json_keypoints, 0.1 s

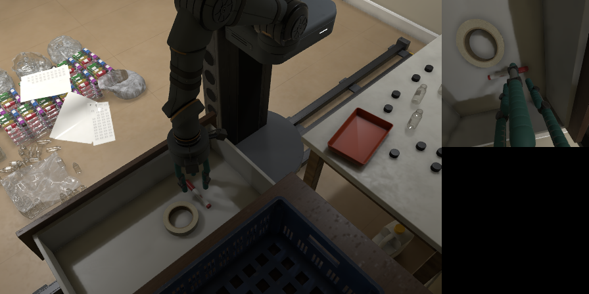R 212 -430 648, -1 0 -100, -87 -50 1, 51. Camera 724 -718 1551, -49 37 -79, 63 77 -3
{"arm": {"points": [212.8, -430.0, 767.9, 243.0, -412.6, 647.7, 181.3, -447.7, 648.1]}}

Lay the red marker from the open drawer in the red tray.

{"arm": {"points": [212.8, -428.6, 750.6, 243.7, -412.3, 630.5, 181.8, -447.0, 630.8]}}
